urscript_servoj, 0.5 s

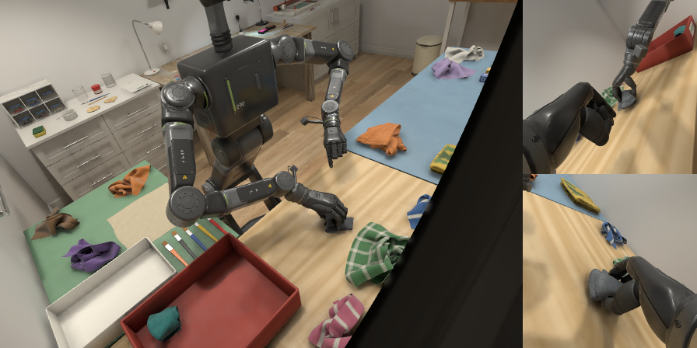R joints 54 36 -96 108 0 -45 72, 422 -18 823, 23 15 -96, 79 55 27, 30, tips 16 27 123, 21 71 125, 4 73 125, -12 70 122, -27 72 109. L joints 17 70 -66 131 -45 -15 92, 313 125 903, 37 -42 -83, -56 61 -56, 0, tips 21 -44 80, 17 -48 125, 6 -44 74, -10 -40 66, -22 -38 60. Torso joints 358. Base. Camera 843 -561 1619, -63 44 -64, 68 72 -17
servoj([0.9351, 0.6266, -1.6701, 1.8852, 0.0011, -0.7845, 1.2611]) # right
rq_move(175) # right
set_thumb([0.016, 0.027, 0.123]) # right
set_index([0.021, 0.071, 0.125]) # right
set_middle([0.004, 0.073, 0.125]) # right
set_ring([-0.012, 0.070, 0.122]) # right
set_little([-0.027, 0.072, 0.109]) # right
servoj([0.2906, 1.2244, -1.1441, 2.2813, -0.7842, -0.2597, 1.6013]) # left
rq_move(255) # left
set_thumb([0.021, -0.044, 0.080]) # left
set_index([0.017, -0.048, 0.125]) # left
set_middle([0.006, -0.044, 0.074]) # left
set_ring([-0.010, -0.040, 0.066]) # left
set_little([-0.022, -0.038, 0.060]) # left
set_torso([0.358])
set_base([0.000, 0.000, 0.0000])

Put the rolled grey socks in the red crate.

servoj([0.8840, 0.6441, -1.6400, 1.8903, -0.0998, -0.7551, 1.3005]) # right
rq_move(201) # right
set_thumb([0.016, 0.031, 0.123]) # right
set_index([0.021, 0.066, 0.125]) # right
set_middle([0.004, 0.069, 0.125]) # right
set_ring([-0.012, 0.065, 0.122]) # right
set_little([-0.027, 0.068, 0.109]) # right
set_index([0.016, -0.049, 0.125]) # left
set_ring([-0.010, -0.041, 0.067]) # left
set_base([0.000, 0.000, -0.0002])
